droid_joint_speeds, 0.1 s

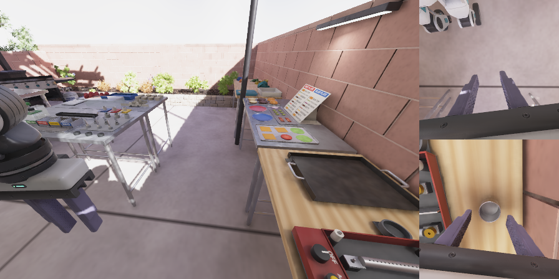R joints 79 110 -86 67 -84 86 -20, 168 -757 951, 0 1 -100, -39 -92 0, 76. L joints 114 68 -93 128 -71 99 -118, 331 270 1064, 0 0 -100, 0 100 0, 47. Torso joints 389. Base. Camera 160 -3 1380, 85 -3 -52, -3 -100 0

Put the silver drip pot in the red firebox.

[0.00, 0.00, 0.00, -0.01, 0.00, 0.00, -0.01, 0.41, 0.00, 0.00, 0.00, 0.00, 0.00, 0.00, 0.00, 0.64, 0.000, 0.000, 0.000, 0.00]
